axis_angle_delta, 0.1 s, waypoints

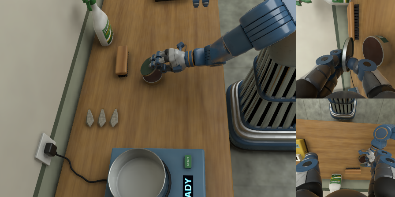R 442 69 285, 0 0 -100, 0 100 0, 115, tips 0 -72 116, 15 70 117, -15 70 117. L 609 236 91, 98 -3 -19, -19 1 -98, 0, tips 0 8 113, 15 -10 120, -15 -10 120. Camera 457 861 868, 18 -51 -84, -98 -8 -17

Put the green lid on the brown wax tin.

right position: 0.0 0.0 0.0
left position: 0.2 -0.2 -0.2; rotation: 0.10 0.97 -0.23 0.1; gripper: 0.1; thumb: 0.0 -0.9 -0.6; index: 0.0 1.7 -1.1; middle: 0.0 1.7 -1.1
